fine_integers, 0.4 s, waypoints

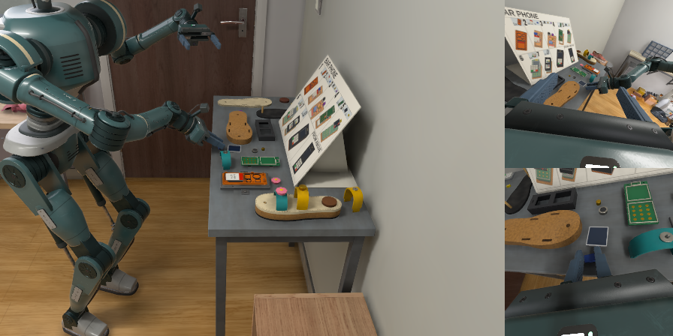R 502 140 20, 67 41 -61, 52 -85 0, 21. L 353 384 266, 66 -72 -22, -72 -69 9, 110. Base. Camera 908 -1060 749, -20 81 -55, 96 26 5
50173,13960,1956,-25268,-7102,-12328,2083,35308,38396,26560,19532,-7562,15055,11000,0,0,0

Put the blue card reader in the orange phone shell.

50206,13845,3663,-25166,-7224,-12224,1841,35316,38402,26549,19534,-7568,15056,11000,0,-1,0
